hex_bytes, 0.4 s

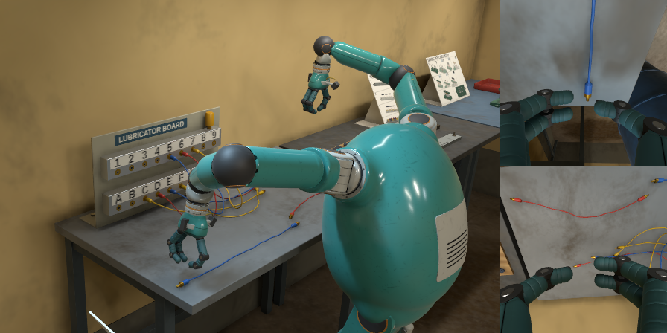R 260 558 2008, -3 100 3, -68 0 -73, 24, tips 0 -21 129, 12 20 130, -12 20 130. L -130 810 1348, -15 97 -19, 74 -1 -67, 23, tips 0 21 129, 12 -20 131, -12 -20 131. Base. Camera 861, 2 36 93, 100 -5 0

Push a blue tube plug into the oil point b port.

800800800800800800CED8008008008008008008008008007F084D9BF800800800CFE800800800800800800800800800800800800
